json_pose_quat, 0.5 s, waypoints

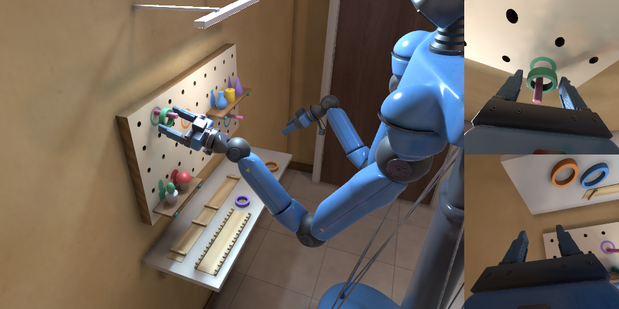R 513 -401 178, 77 0 -64, 0 100 0, 58. L 714 180 472, 94 8 33, 1 97 -26, 73. Base. Camera 143 951 949, 36 -76 -54, -91 -41 -5
{"right": {"position": [0.513, -0.401, 0.178], "rotation": [0.424, 0.001, 0.906, -0.001], "gripper": 0.058}, "left": {"position": [0.714, 0.180, 0.472], "rotation": [0.811, -0.105, 0.570, -0.078], "gripper": 0.073}, "base": [0.000, 0.000, 0.000]}

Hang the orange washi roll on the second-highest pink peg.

{"right": {"position": [0.524, -0.377, 0.149], "rotation": [0.350, 0.001, 0.937, -0.002], "gripper": 0.070}, "left": {"position": [0.663, 0.196, 0.450], "rotation": [0.791, -0.100, 0.600, -0.071]}}
